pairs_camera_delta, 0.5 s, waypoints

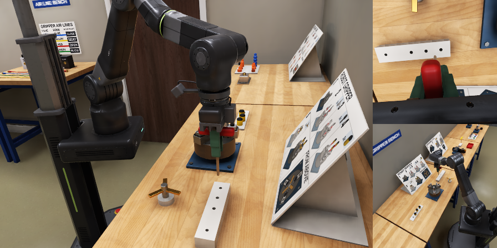R 74 60 671, 9 91 41, 30 -42 85, 17. Base. Camera 495, -8 -91 -41

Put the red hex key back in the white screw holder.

position x=-24 y=+59 z=-64 rotation rx=-5.5 ry=-53.1 rz=-24.1 grip=-17 | base forward=+0 left=+0 turn_left=+0.0
